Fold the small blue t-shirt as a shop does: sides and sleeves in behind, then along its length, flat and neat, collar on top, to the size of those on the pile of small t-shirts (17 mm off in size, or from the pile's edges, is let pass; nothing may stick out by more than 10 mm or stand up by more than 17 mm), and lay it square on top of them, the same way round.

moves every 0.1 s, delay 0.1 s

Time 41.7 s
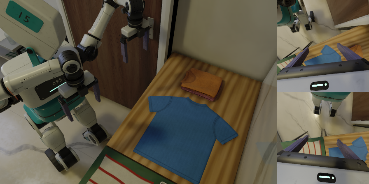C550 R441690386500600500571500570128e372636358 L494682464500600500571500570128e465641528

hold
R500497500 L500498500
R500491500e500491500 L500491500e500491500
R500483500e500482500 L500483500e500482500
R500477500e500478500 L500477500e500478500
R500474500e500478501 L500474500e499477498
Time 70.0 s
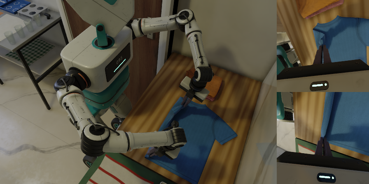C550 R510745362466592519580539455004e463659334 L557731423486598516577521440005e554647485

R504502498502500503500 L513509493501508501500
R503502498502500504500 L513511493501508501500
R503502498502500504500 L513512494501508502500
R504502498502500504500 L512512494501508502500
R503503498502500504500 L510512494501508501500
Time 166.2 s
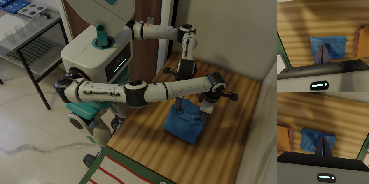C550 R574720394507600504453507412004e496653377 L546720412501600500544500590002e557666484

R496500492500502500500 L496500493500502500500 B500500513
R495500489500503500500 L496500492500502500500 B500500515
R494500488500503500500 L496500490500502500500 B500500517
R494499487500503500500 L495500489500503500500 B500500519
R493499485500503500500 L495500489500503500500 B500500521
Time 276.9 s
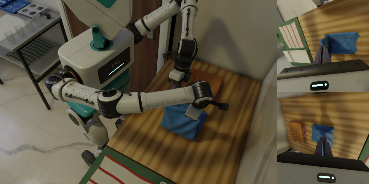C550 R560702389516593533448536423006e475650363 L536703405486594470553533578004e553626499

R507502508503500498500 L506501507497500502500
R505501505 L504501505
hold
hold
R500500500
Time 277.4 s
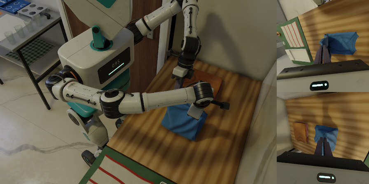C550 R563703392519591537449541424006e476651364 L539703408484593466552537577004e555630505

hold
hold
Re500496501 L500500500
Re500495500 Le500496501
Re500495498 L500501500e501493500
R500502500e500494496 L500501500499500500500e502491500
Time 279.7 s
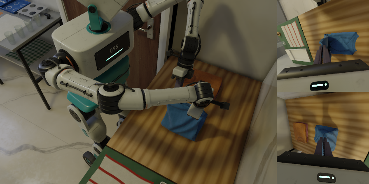C550 R563703392519591537449541424006e476639360 L539703408484593466552537577004e558613500

L500500499 B500500502
L499500499 B500500504
R499500499 L499500498 B500500505
R499500497 L499499498500501501500 B500500506
R498500495500501500500 L498500497 B500500507
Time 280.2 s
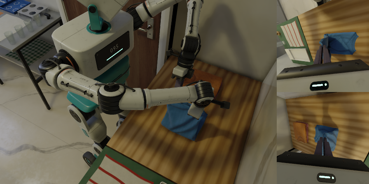C550 R563703393518591537450541424006e477638360 L539703409484593466551537578004e558613501

R497500495500502500500 L497500496500501500500 B500500508
R497500494 L497500495500502500500 B500500510
R496500493500501500500 L497500494 B500500511
R496500493500502500500 L497500494500501500500 B500500512
R496499491500503500500 L496500493500502500500 B500500513
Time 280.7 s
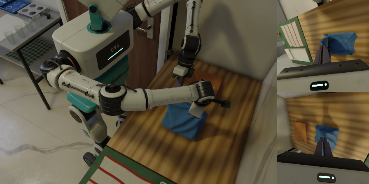C550 R564703394518591537451541423006e478638358 L540703409484593466550537578004e557614502

R494499490 L496500492499503500500 B500500514
R494500489500502500500 L496500492499503500500 B500500515
R494500488500503500500 L495500491500503500500 B500500516
R494500488501503500500 L495500490500503500500 B500500516
R493500487501503500500 L495499489500503500500 B500500517
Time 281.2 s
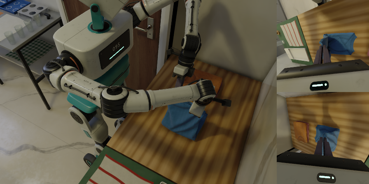C550 R565703395518591537451541423006e479637355 L540703411485593465550538578004e555614504

R492500486500503500500 L494499489500503500500 B500500519
R492499485499503500500 L494500489500503500500 B500500520
R492500485500504500500 L494500488499503500500 B500500520
R492500484500504500500 L493500487499504500500 B500500520
R491500483500504501500 L493500486500504501500e500500485 B500500521
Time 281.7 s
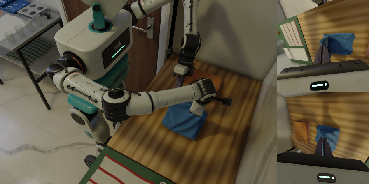C550 R565703396518591537452541422006e481636351 L541703411485593465549537579004e552615505

R491500482500504501500 L493500486500504501500 B500500522
R491500482500504500500 L493500486500504500500 B500500523
R491500482500504500500 L493500485499504500500 B500500523
R490500482500504500500 L492500485499505500500 B500500523
R490500481500505500500 L492500485500505500500 B500500524
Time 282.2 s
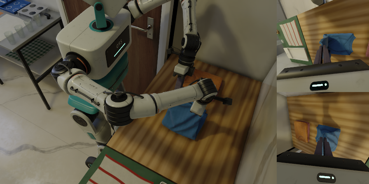C550 R566703397517591537452541422006e484635347 L541703412485593465548538579004e548616506

R490500480500505500500 L492500484500504500500 B500500524
R490500479500504500500 L492500484499504500500 B500500524
R489500479500504500500 L493500484499505500500 B500500524
R489499480500505500500e484495487 L492500484500505500500e499501482 B500500525
R489499480500505501500e484495488 L492500483500505500500 B500500525
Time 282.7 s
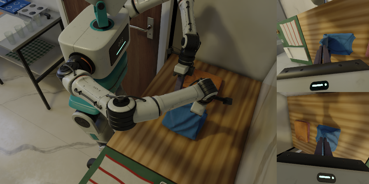C550 R566703397517591538453541422006e485634342 L541703412485592465548538579004e545618507

R489500479500505501500e484499487 L492499484500505500500 B500500524
R490501479500505500500e483499486 L492500484500504500500 B500500524
R489500479500505500500 L492500483499504500500 B500500524
R489500480500504500500 L491500483499505500500 B500500524
R490500480500504500500 L492500484500505500500 B500500524
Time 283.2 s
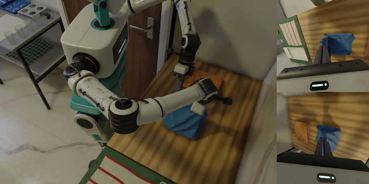C550 R566703397517591538452541422006e487633339 L541703412485592465548538579004e540619507

R490500480500505501500 L492500484500505500500 B500500524
R489500480500505501500 L492500484500505500500 B500500523
R489500480500504500500 L492500484500504500500 B500500522
R490500480500504500500 L492500484499504500500 B500500522
R490500481500504500500 L492500485499504500500 B500500521
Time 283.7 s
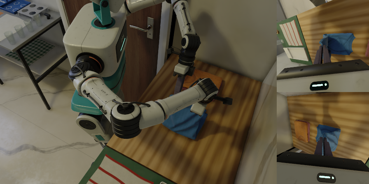C550 R566703397517591538452541422006e489633336 L541703412485593465548537579004e536622506

R491500482500504500500 L493500485500504500500e498502484 B500500520
R491500482500505500500 L493499485500504500500e497500483 B500500520
R491500483500504500500 L493500486500505500500 B500500519
R491500484499504500500 L493500487500504500500 B500500518
R492500484499504501500 L494500487499503500500 B500500518
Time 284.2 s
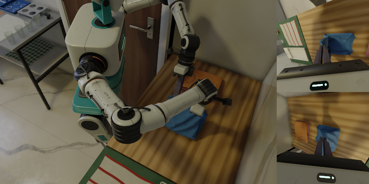C550 R565703397517591538452541422006e489635333 L541703411485593465549537579004e531624505

R492500484500503501500 L494500488499503500500 B500500517
R492500485500503500500 L494500489500504500500 B500500516
R493500486500503500500e485500492 L494500489500504500500 B500500515
R493500486500503500500 L495500489500503500500 B500500513
R494500487500503500500 L495500490500503500500 B500500512
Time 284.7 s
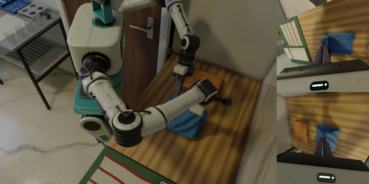C550 R565703396517591537452541422006e490636331 L540703411485593465549538579004e528626505

R494500488500503500500 L495500490500503500500 B500500512
R494500490500503500500 L496500491500502500500 B500500511
R495500491 L496500492500502500500 B500500509
R495500491500502500500 L496500493499502500500 B500500508
R496500491500502500500 L497500494499502500500 B500500507
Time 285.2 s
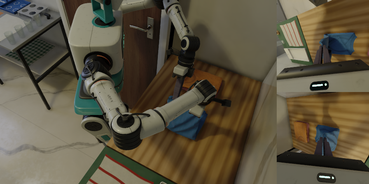C550 R565703395518591537451541423006e489638330 L540703410485593466550537578004e526628503

R496500493 L497500494 B500500506
R497500494500501500500 L497500495500501500500 B500500504
R498500495500502500500 L498500496500501500500 B500500503
R498500496 L499500497500501500500
R498500497 L499500498500501501500
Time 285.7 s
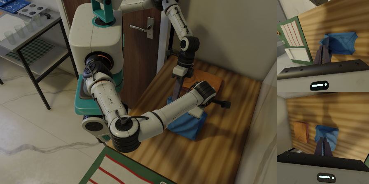C550 R564703393518591537450541424006e488640329 L540703409485593465550538578004e524629502

L499500498
R499500499
R500500499500501500500
hold
R500500500
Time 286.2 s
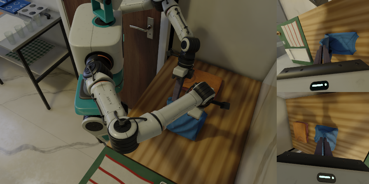C550 R563703392518591537450541424006e487640328 L539703408484592466551538578004e524629501

hold
L500500499500501500500
Le498496498
L499500500500500500500
L500500500500500500500
hold
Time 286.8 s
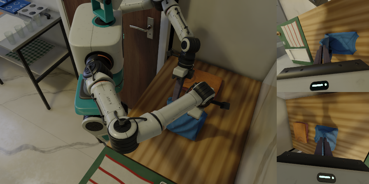C550 R563703392519591537449541424006e487640328 L539703408484593466551538577004e524628500

hold
hold
hold
R501501502499500501500 L501501502
R502502504498500501500 L502502504
R504503506497500502500 L504502507501501500500
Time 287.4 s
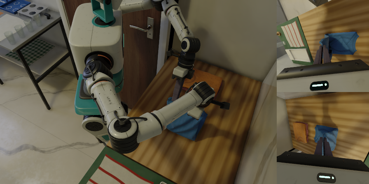C550 R563703393518591536449540424006e488640328 L539704408484593466551538577004e524628501

R505504508496501502500 L505503509501501499500
R506506510495501503500 L507505511501500499500
R506507511495501504500 L508507513502501499500
R507509512494501505500 L509509514502501499500
R508511513493501505500 L509511515502501499500
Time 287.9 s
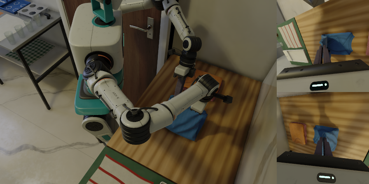C550 R566706397513595529446531422006e497636334 L543706414484593468553535577004e525629503

R508512514493501504500 L509512515502501498500
R508513513493500504500 L509512515502501498500
R508514512493500504500 L508513514502501499500
R507515512493501505500 L508514513502501499500
R507516512494501504500 L509515513502500498500
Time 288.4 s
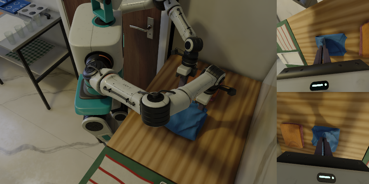C550 R570712404506598517444517419006e511632346 L547712421486595471555531578004e526632507

R507517511494501504500 L508515512502500498500
R507517510494501504500 L507516511502501499500
R506517510494500504500 L507517511502501499500
R506518509494500503500 L506518510502500498500
R506518509494500503500 L506518509502500498500
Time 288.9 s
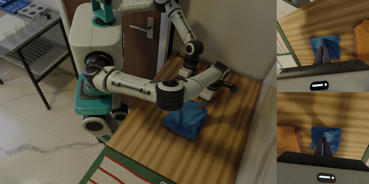C550 R574722411496600504441501419006e523634360 L552721428488596475556527578004e528636510

R505518508495501503500 L505518509502501499500e501506499
R505519507495501503500 L505518508e501506499
R504519506496500503500 L505518507501500499500
R503518506496500503500 L504519506501500499500
R503518505496500502500 L503520505501500499500
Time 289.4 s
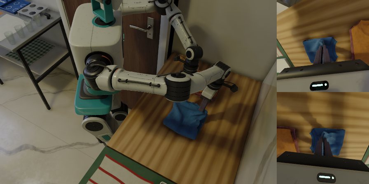C550 R577732415489599494441489420006e530640373 L555731433490597478558523578004e529640510

R503519504496500502500 L503519504501500499500
R502517503497500502495 L502517503501500499500
R502515502498500501500 L502516502
R501513501498500500500 L501513501
R501511501 L500511501
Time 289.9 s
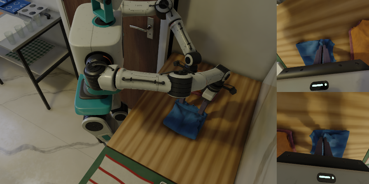C550 R579742417484598488442481421006e534647383 L556742435492598480558521579004e529646509

R500508500499500501500 L500508501
R500505499 L500506500
hold
R500501500 L500501500
hold
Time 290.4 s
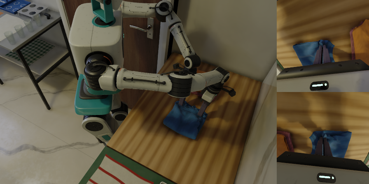C550 R579746417484598487442480421004e534650385 L556746435492598480558521579004e529649509

hold
R501500500 L501500499
R502500499 L501500498
R502501498499499500500 L501500497
L501500497
R502500498 L500500497500499500500
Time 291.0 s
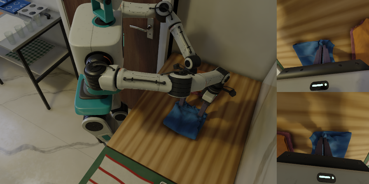C550 R579746417484598486442479421004e534650385 L557746434492598480558521579004e529649508

R502500498500499501520 L500500498500499500520e500498495
R502500500 L501500499
R502500502500500500500 L502500501
hold
R501499501 L501499502
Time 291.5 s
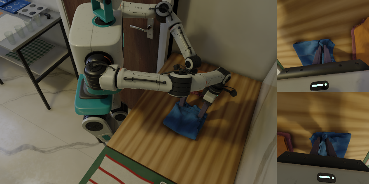C550 R580746416483598486443479420024e535651386 L557746434492598480557521579019e529649507

R501499501 L501499502
R501499502 L502499502
R502497503 L502497502
R502494503 L502494503
R502492504 L502492503
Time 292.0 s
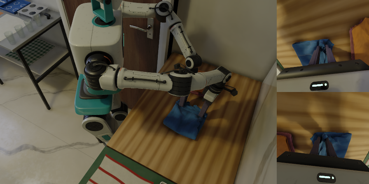C550 R581745417483598486443479421024e535651387 L558745435492598480557521579024e529648508

R502492504500500500506 L502492503500500500506
R501492502 L501492502
R500492500 L500492501
R500491500 L500491500
R500491500 L500491500
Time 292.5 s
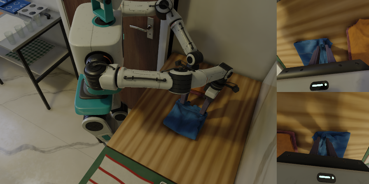C550 R582741418483598486443479420030e535649388 L559741436492598480557521579025e529646510

R500491500 L500491500
R500492500 L500492500
R500495500 L500495500
hold
hold
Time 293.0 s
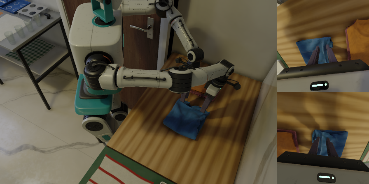C550 R582736419483598486443479420030e535646387 L559736436492598480557521579030e529643510

hold
R501501502501500499503 L501501502501500499503
R502502505502500499506 L501503504502499498506
R502504508503500498500 L502505506503499497500
R503506510504499498508 L502506508504499497508e499495496
R503508509505499498500e500501499 L502507508504499497500e498494497
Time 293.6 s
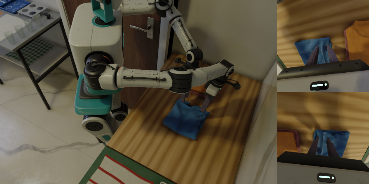C550 R582737421485598489443482420036e535647387 L559737438495598482557517580036e529642510

R503509509505500498503 L502509507503499497503e499497497
R502510508504500498500 L502510507503500497500e500500497
R502511507503499498500 L502511506503500498500e500503497
R502512506502499498500 L502512504502500498500e500505499
R501512505502500499500 L501512504e501507501
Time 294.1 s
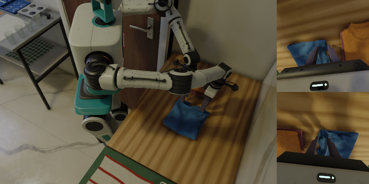C550 R584742425489599496443490418041e535649387 L560742442500599489557509582041e529642508

R501513503502500499500 L501513503501499499500e501510501
R501513502 L501513502e501511501
R501511501 L500511501e501509499
R500508501 L500508501e501507499
L500504500
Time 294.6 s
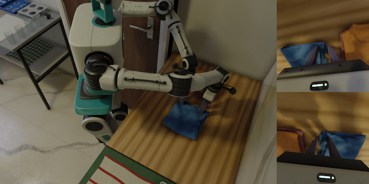C550 R584749427490600498444493418041e535653388 L561749443502599490556507582041e529647508

R500501500
L500501500
L500501500501500500500
hold
hold
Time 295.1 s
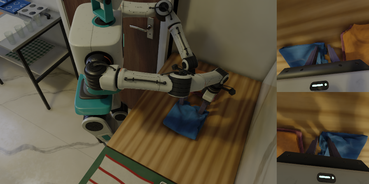C550 R584750427490600498444493418041e535653388 L561750443502600490556507582041e529647508

R500500500500500500495 L500501500500500500495
R500500499500500500489 L500500500499500500489
R500500498 L499500499
R499500498500500500493 L499500497500500499484
R498500498 L498501497
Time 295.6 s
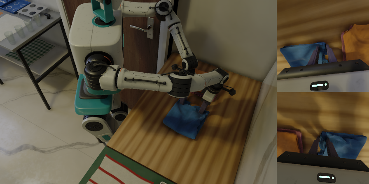C550 R584750426490600498444493418024e535653388 L561750442502599490556507582024e529647508

R498500497500500500493 L498501497500500500493
R499500497 L498500497e501506500
R499500497500500500494 L498501498500500500494e500503501
R498500497 L498501498
R498500497501500500496 L499500497501500500496
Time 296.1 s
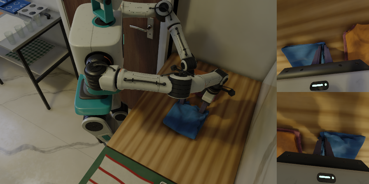C550 R583750425490600498444493418011e535652386 L560750441502599490556507582012e529648508

R498500497 L498500497
R498500498 L498501497500501500495
R498500498 L498501497
R498500497 L498501497
L498501497
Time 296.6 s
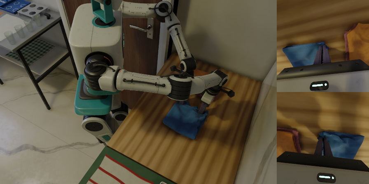C550 R582750424491600499444494418006e534652383 L559750440502600490557507582003e529648507

hold
hold
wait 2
R500499499 L500499500
R500497499499500500500 L500497500
R499494499 L499494499499499501500
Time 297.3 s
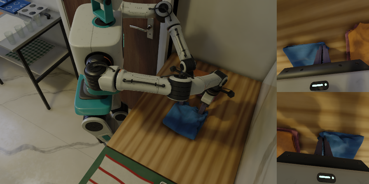C550 R582750423490600499444494418006e534652382 L558750439502600490557507582003e529648506

R499493499499500501500 L499493498
R499493498498500501500 L499493498499500501500
R499494498498500501495 L499494497498500501500
R499496498498500501500 L499496497498500502500
R498498498498500502500 L498498497498500502500
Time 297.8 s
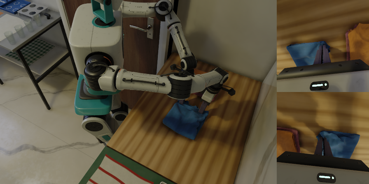C550 R581746422489599496444491418006e534649383 L558746438501599488556509582003e529647508

R498499498498500502500 L498499498498500501500
R499501498498500501500 L498500498498500501500
R499502498498500501500 L499502498498500502500
R499504498498500501500 L498504497498500502500
R499505498498500501500 L499506498
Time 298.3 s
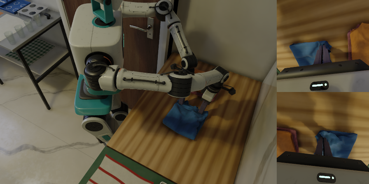C550 R581746421487599493444486418004e534650385 L557746437498599485556514582003e529648509

R499506499 L500506499499500500500
R500506500 L500505499
R500504500 L499504500
R500502500
hold
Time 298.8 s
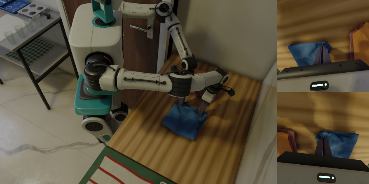C550 R580749421486599491444484418004e535652386 L556749436497599483556516582003e529650509

hold
R500499499 L500498500
R500496499500501501500 L500496500
R500494499 L500495499
R500494500 L500494499
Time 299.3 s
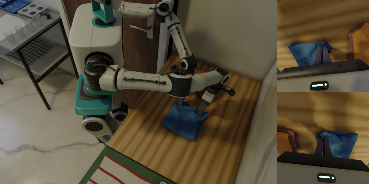C550 R580748421485598491444484419004e535651386 L556748436497599483556516582003e529650509

R499496499 L499495498
R499497499 L499497498
R499499499 L499499498
R499502499 L499501498
R499504499 L499504499
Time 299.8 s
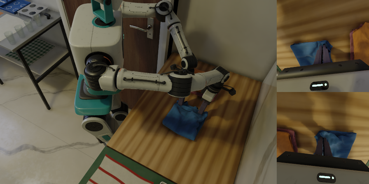C550 R580746420485598491444484419004e534650385 L556746435497599483556516582003e529649509

R499506499 L499506499
R500506499 L499506499
R500505500500500500510 L500505500500500501511
hold
R501500501499500500522 L501501501500500500523
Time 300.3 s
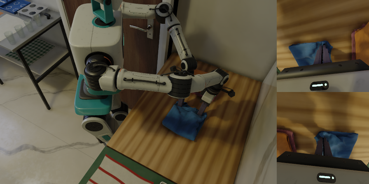C550 R580749420485598491444484419004e535651385 L556748435496599483556516582003e529651508

R503499503 L502499503
R504498505500500500528 L504497506500500500537e500494504
R504497506502500498500 L505496507502501499500
R504497506504499496512 L505497507505501498513
R505497506503499496500 L504498506504500499500
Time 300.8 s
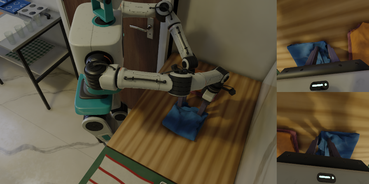C550 R581748422486599492443485419040e535651387 L557747437497599485556514582040e529649509

R505498505 L505498506
R503500506 L504500506
R502502504 L503502504
R502504502 L501505502
R500506501 L500506500
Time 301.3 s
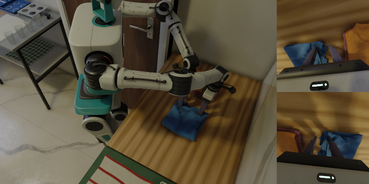C550 R583747425489599494444489418052e535651387 L559747440498599488556511582054e529649509

R500507500 L500506500
R500506499 L500506500
R500504500 L500505500
R500503500 L500503500
hold
